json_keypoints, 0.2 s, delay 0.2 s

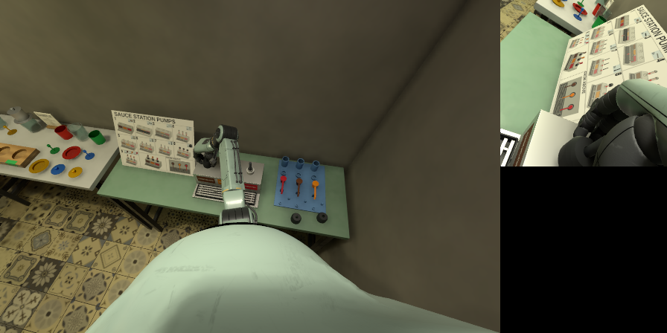R 694 112 138, 0 -1 -100, 57 82 -1, 40, tips 19 27 148, 31 86 150, 8 86 150, -13 50 69. Base. Head -8 56. Camera 100 -10 945, 55 -8 -83, -14 -99 0
{"arm": {"points": [694.0, 113.0, 258.3, 676.6, 87.9, 138.5, 711.0, 137.0, 138.1], "thumb": [19.4, 26.6, 148.4], "index": [30.6, 85.5, 149.8], "middle": [7.8, 85.7, 149.7], "ring": [-13.3, 49.8, 68.9]}, "base": [0.0, 0.0, 0.000], "head": [-0.141, 0.977]}

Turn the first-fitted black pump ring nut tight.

{"arm": {"points": [694.1, 113.9, 258.2, 673.5, 104.1, 138.2, 714.8, 122.7, 138.1], "thumb": [20.2, 34.5, 147.4], "index": [30.0, 81.5, 148.8], "middle": [7.7, 81.7, 148.8], "ring": [-13.3, 51.8, 67.9]}, "base": [0.1, 0.0, 0.000]}
